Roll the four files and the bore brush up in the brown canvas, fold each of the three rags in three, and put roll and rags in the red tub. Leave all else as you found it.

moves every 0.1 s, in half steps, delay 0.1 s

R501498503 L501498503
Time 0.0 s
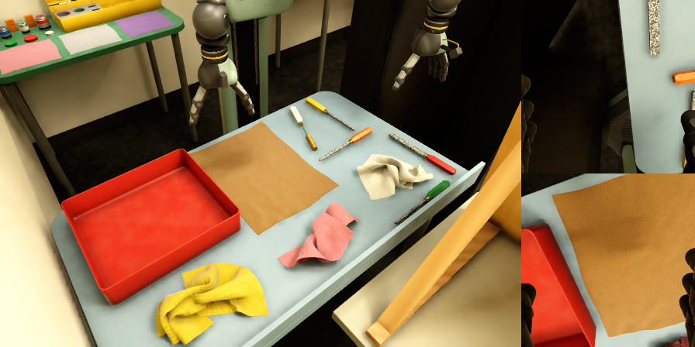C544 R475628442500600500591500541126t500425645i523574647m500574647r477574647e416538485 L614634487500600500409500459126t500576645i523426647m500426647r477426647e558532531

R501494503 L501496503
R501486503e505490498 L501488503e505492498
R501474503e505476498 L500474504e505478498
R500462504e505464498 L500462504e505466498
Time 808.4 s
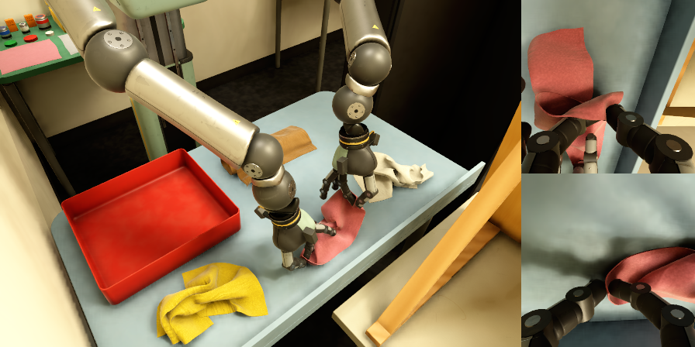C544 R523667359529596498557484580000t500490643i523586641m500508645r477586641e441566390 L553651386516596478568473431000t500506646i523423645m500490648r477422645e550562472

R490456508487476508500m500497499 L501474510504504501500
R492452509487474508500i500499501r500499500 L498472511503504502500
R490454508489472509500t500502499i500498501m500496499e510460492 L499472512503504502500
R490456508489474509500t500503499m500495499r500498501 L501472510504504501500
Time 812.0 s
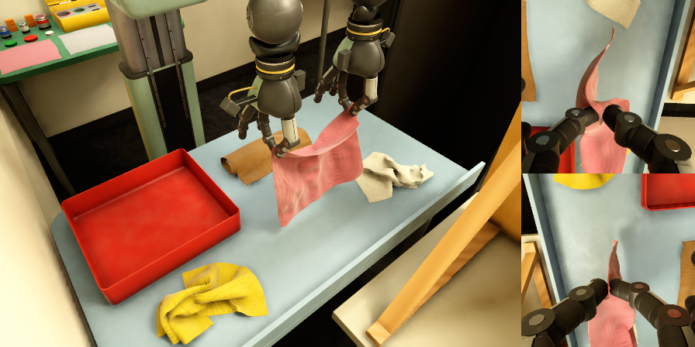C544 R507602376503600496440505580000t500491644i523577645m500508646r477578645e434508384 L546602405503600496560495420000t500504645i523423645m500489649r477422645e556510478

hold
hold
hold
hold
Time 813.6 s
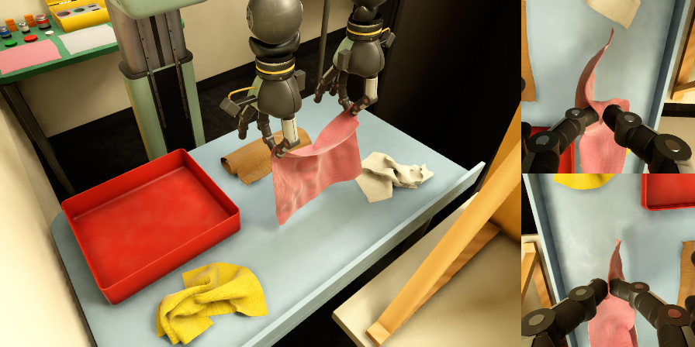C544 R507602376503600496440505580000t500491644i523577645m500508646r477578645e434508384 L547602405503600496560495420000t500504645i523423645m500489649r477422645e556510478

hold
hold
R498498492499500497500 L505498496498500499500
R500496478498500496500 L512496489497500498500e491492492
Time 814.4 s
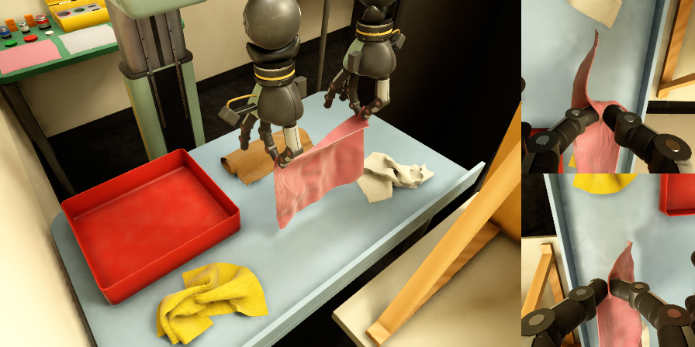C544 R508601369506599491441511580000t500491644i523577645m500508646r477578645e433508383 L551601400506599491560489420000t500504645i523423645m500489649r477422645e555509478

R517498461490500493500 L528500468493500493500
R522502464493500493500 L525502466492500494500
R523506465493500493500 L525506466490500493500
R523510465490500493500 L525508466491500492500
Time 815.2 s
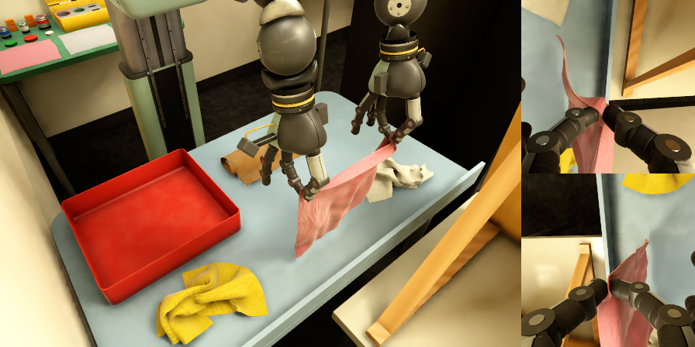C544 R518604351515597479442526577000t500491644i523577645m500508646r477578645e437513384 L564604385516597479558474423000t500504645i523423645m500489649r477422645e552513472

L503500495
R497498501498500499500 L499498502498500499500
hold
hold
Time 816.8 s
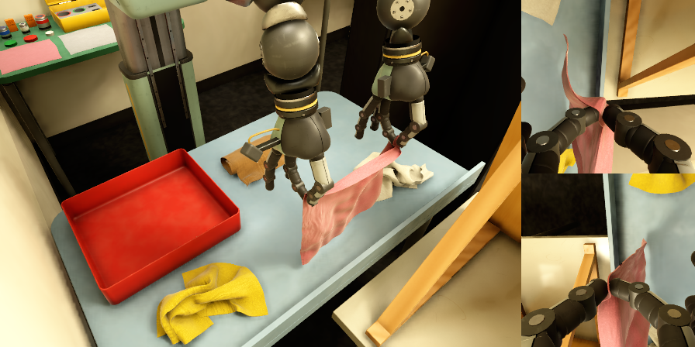C544 R519605349516596478443527577000t500491644i523577645m500508646r477578645e438514385 L565605383516596478558472423000t500504645i523423645m500489649r477422645e552514471

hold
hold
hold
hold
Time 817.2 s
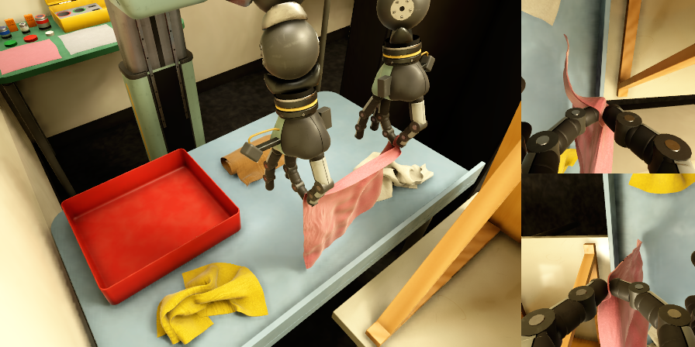C544 R519605349516596478443527577000t500491644i523577645m500508646r477578645e438514385 L565605383516596478558472423000t500504645i523423645m500489649r477422645e552514471

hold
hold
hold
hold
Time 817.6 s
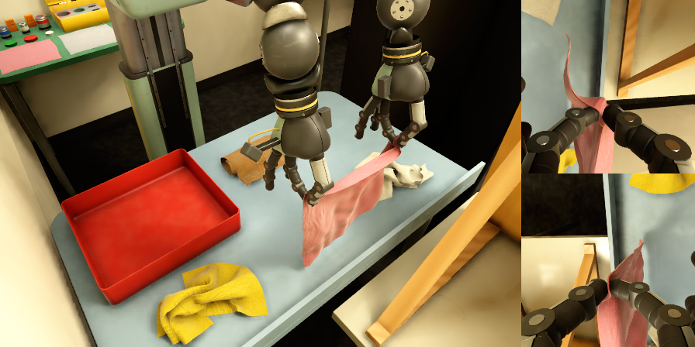C544 R519605349516596478443527577000t500491644i523577645m500508646r477578645e438514385 L565605383516596478558472423000t500504645i523423645m500489649r477422645e552514471

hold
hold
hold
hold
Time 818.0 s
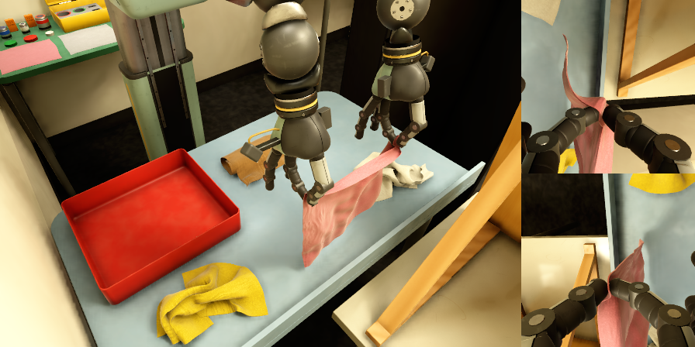C544 R519605349516596478443527577000t500491644i523577645m500508646r477578645e438514385 L565605383516596478558472423000t500504645i523423645m500489649r477422645e552514471

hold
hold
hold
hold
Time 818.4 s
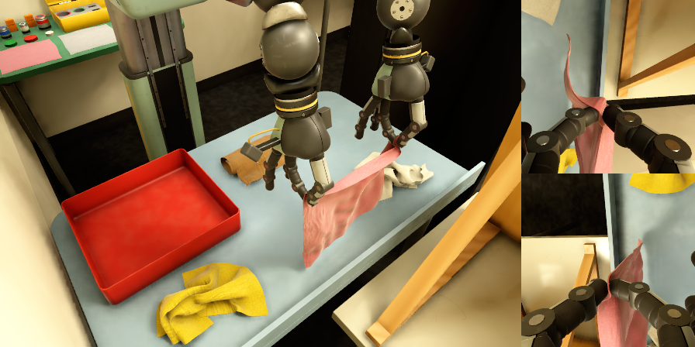C544 R519605349516596478443527577000t500491644i523577645m500508646r477578645e438514385 L565605383516596478558472423000t500504645i523423645m500489649r477422645e552514471

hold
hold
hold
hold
R502500494498500499500 L503500495498500499500
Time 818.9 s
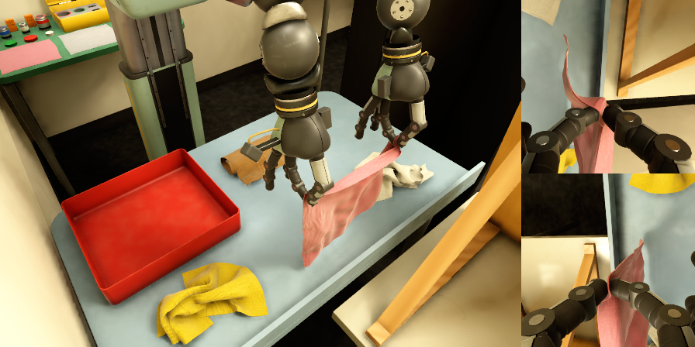C544 R519605349516596478443527577000t500491644i523577645m500508646r477578645e438514385 L565605383516596478558472423000t500504645i523423645m500489649r477422645e552514471

R507502486497500498500 L507500486497500498500
R507504483495500497500 L509502482498500496500
R507504483 L508504484498500496500
R502506489 L503508492
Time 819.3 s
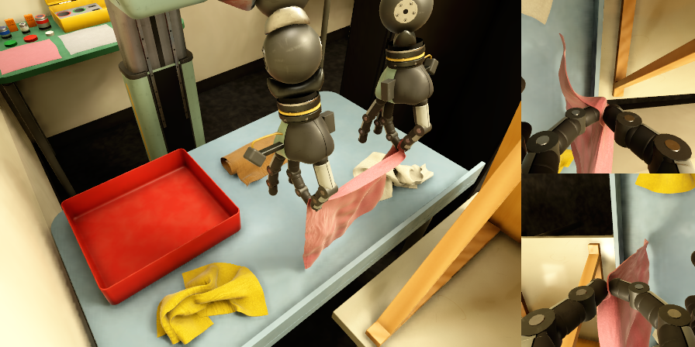C544 R521605347517596476443530577000t500491644i523577645m500508646r477578645e439515385 L567605380518596477557471423000t500504645i523423645m500489649r477422645e551515469

R497510501 L499510502
R496514507500500500500 L496514507500500500500
R494516506502500501500 L494516508502500501500
R492516509503500502500 L493516510503500502500
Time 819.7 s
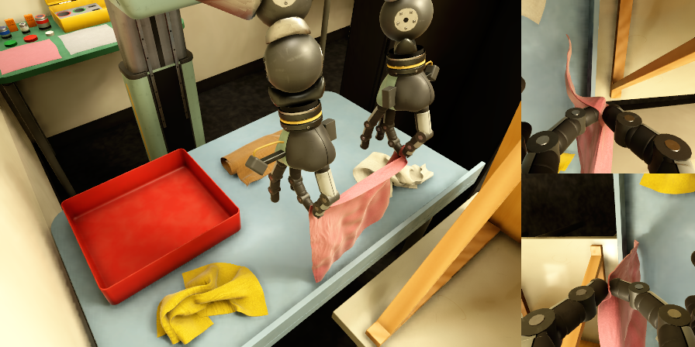C544 R521608346518595476443530577000t500491644i523577645m500508646r477578645e440517385 L567608379518595476557470424000t500504645i523423645m500489649r477422645e550517468

R490516512503500502500 L492514512503500502500
R486516517503500502500 L489516517503500502500
R484516521503500502500 L486518522503500502500
R483518525505500503500 L484520528505500503500
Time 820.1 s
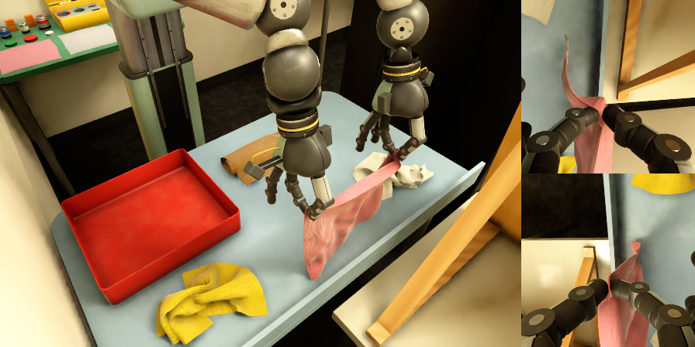C544 R520612348516596478442527577000t500491644i523577645m500508646r477578645e440519384 L566612381517596478557473423000t500504645i523423645m500489649r477422645e551519469

R481522528507500504500 L482522531507500504500
R479528532508500506500 L481526533507500507500
R477530535507500507500 L480530534507500507500e503508502
R476534539509500508500e506512502 L476534539510500507500e502510501
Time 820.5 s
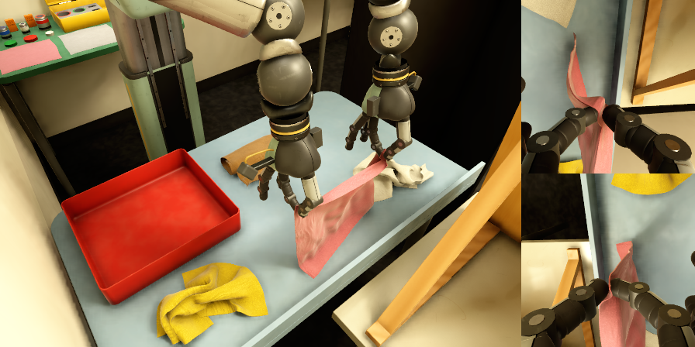C544 R517616353514597482442523578000t500491644i523577645m500508646r477578645e438521383 L562616387514597482558477422000t500504645i523423645m500489649r477422645e553521470

R473538544510500507500 L474536543512500508500
R476534539510500507500 L476534539510500507500
R480526530508500506500 L482526531507500504500
R489514517 L488514518505500503500
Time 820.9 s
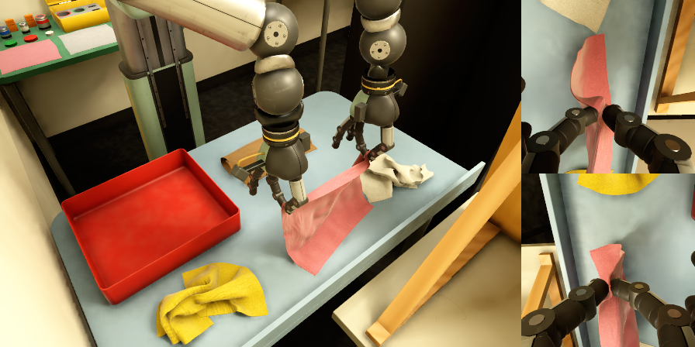C544 R511625362508599490441513580000t500491644i523577645m500508646r477578645e438523382 L557625396508599490559487421000t500504645i523423645m500489649r477422645e555523472

R494504506502500501500
R496498502 L499498502
hold
hold
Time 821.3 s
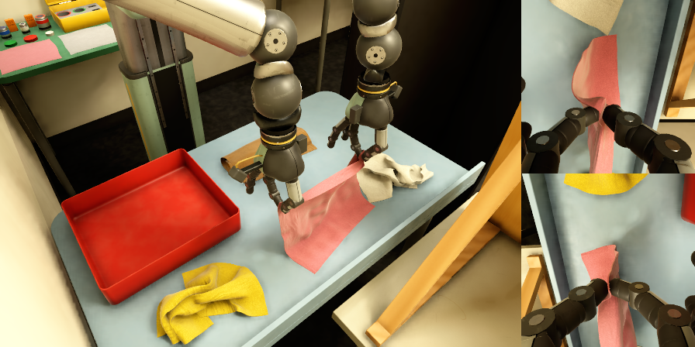C544 R510627364506599492441510580000t500491644i523577645m500508646r477578645e438524382 L556627398506599492560490420000t500504645i523423645m500489649r477422645e555524472

hold
hold
hold
hold
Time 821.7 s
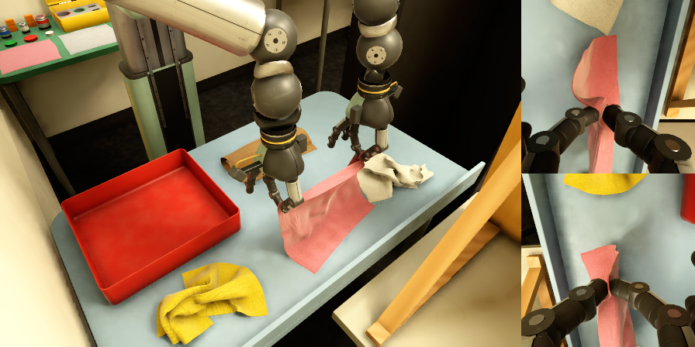C544 R510627364506599492441510580000t500491644i523577645m500508646r477578645e438524382 L556627398506599492560490420000t500504645i523423645m500489649r477422645e555524472

hold
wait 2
R508480488497500498500 L508486488495500497500
R518462473492500494500 L516474472492500494500
R523446462488500492500 L524464461488500492500
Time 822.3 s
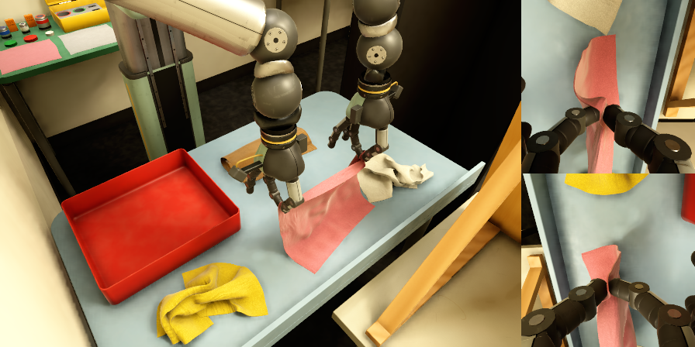C544 R511626363507599491441511580000t500491644i523577645m500508646r477578645e438524382 L556626397507599491559488420000t500504645i523423645m500489649r477422645e555524472

R526442457487500491500 L525460454488500490500
R524448461489500491500 L525462459489500491500
R520458470491500492500 L520468466490500493500
R516464472492500494500 L519470467492500494500
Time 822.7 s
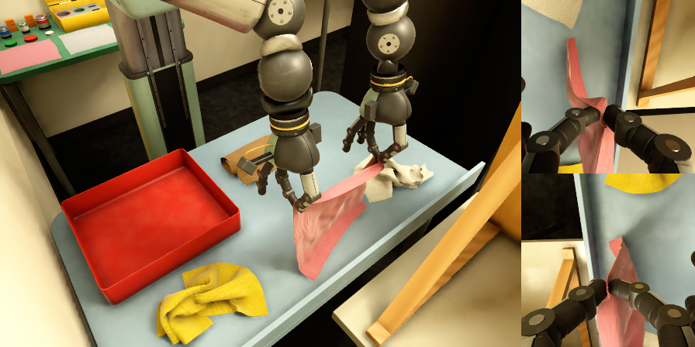C544 R517615354513598483442522578000t500491644i523577645m500508646r477578645e439519384 L562619387513598483558478422000t500504645i523423645m500489649r477422645e553521470

R517464475492500494500 L517472471493500493500
R513468477493500496500 L517474475494500494500
R510474481493500496500 L513478480493500496500
R507480486 L508482484
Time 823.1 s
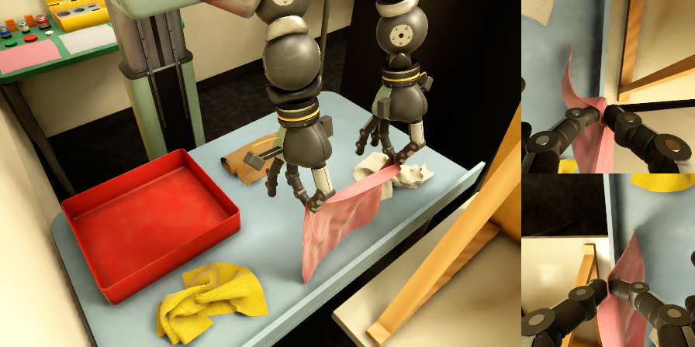C544 R520608349517596478443528577000t500491644i523577645m500508646r477578645e439516385 L566614381517596478557472423000t500504645i523423645m500489649r477422645e550519468

R504486493497500498500 L506488492497500498500
R499492497 L501494498
hold
hold
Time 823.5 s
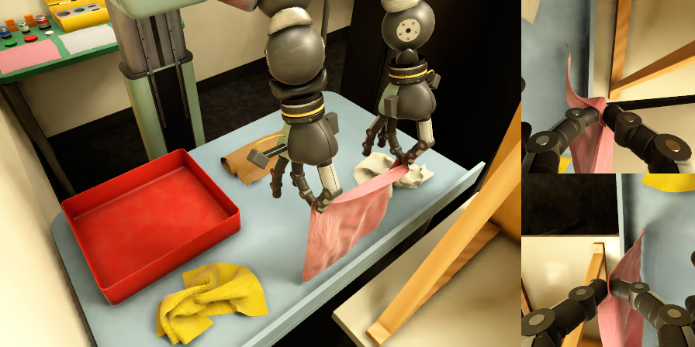C544 R522605346518595475443531576000t500491644i523577645m500508646r477578645e440515385 L569611377518595475557469424000t500504645i523423645m500489649r477422645e550519467

hold
L499498502
hold
hold
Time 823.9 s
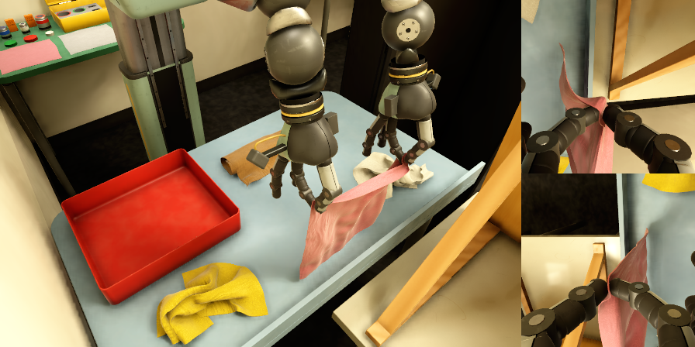C544 R522605346518595475443531576000t500491644i523577645m500508646r477578645e440515385 L569611377518595475557469424000t500504645i523423645m500489649r477422645e550519467

hold
hold
hold
hold
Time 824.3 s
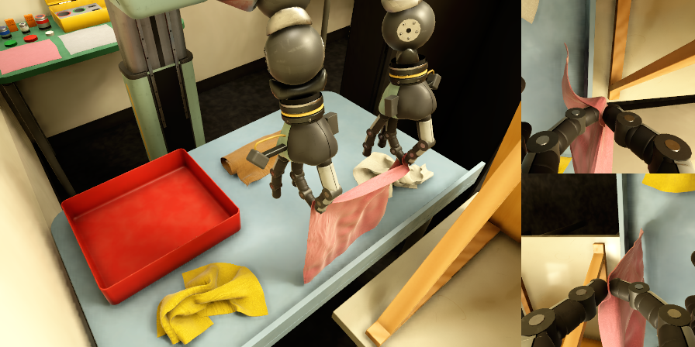C544 R522605346518595475443531576000t500491644i523577645m500508646r477578645e440515385 L569611377518595475557469424000t500504645i523423645m500489649r477422645e550519467

hold
hold
hold
hold
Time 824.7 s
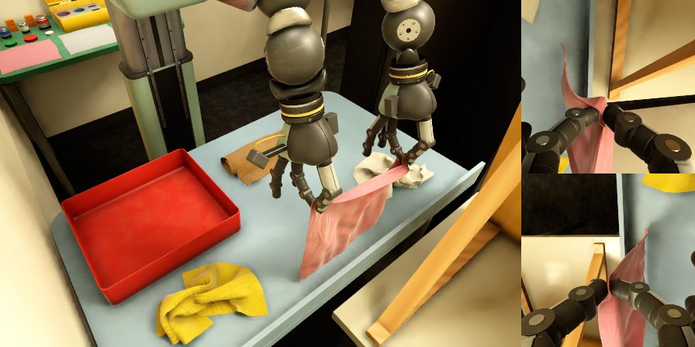C544 R522605346518595475443531576000t500491644i523577645m500508646r477578645e440515385 L569611377518595475557469424000t500504645i523423645m500489649r477422645e550519467

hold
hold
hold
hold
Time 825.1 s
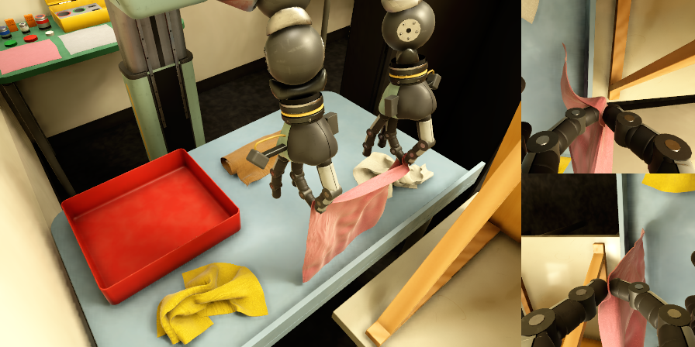C544 R522605346518595475443531576000t500491644i523577645m500508646r477578645e440515385 L569611377518595475557469424000t500504645i523423645m500489649r477422645e550519467

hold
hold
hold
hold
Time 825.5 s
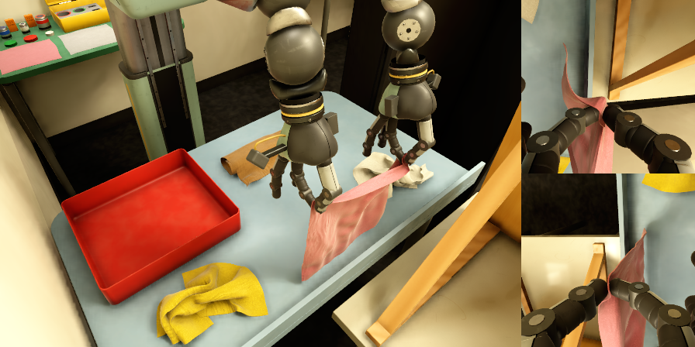C544 R522605346518595475443531576000t500491644i523577645m500508646r477578645e440515385 L569611377518595475557469424000t500504645i523423645m500489649r477422645e550519467

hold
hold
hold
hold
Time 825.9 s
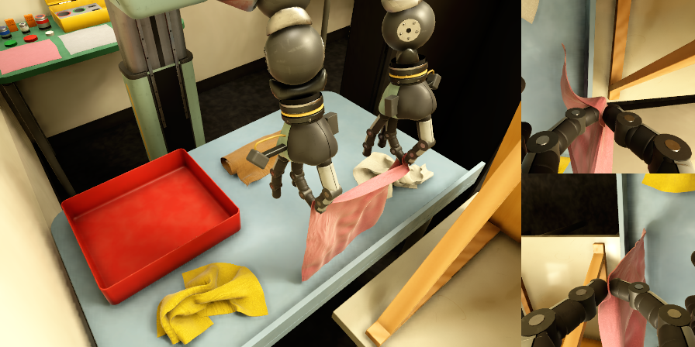C544 R522605346518595475443531576000t500491644i523577645m500508646r477578645e440515385 L569611377518595475557469424000t500504645i523423645m500489649r477422645e550519467

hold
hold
R499500502 L498500503
R499506502 L498506503
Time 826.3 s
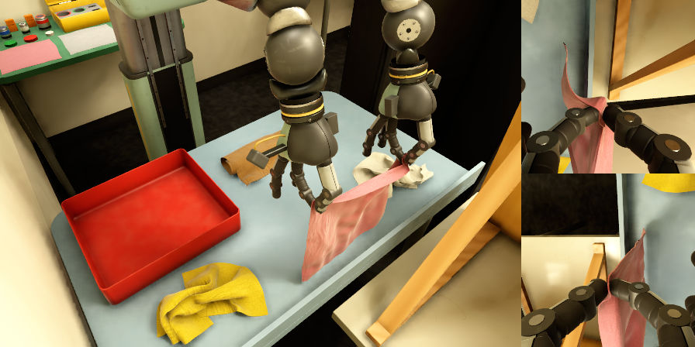C544 R522605346518595475443531576000t500491644i523577645m500508646r477578645e440515385 L569611377518595475557469424000t500504645i523423645m500489649r477422645e550519467

R498512503502500501500 L498514503502500501500
R498518503 L499522502
R498522503502500501500 L499526502502500501500
R494520508503500502500 L496524507503500502500
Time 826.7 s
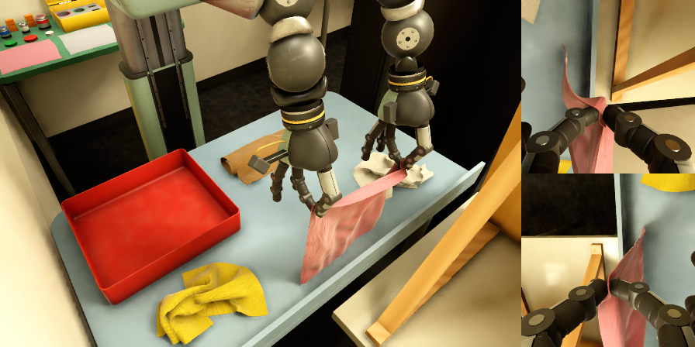C544 R522607346518595476443530577000t500491644i523577645m500508646r477578645e441517385 L569614377518595476557470424000t500504645i523423645m500489649r477422645e549521466

R490516512503500502500 L491518513
R486514517503500502500 L487514520503500502500
R482516524503500502500 L483516525503500502500
R478520529505500503500 L480520527505500503500
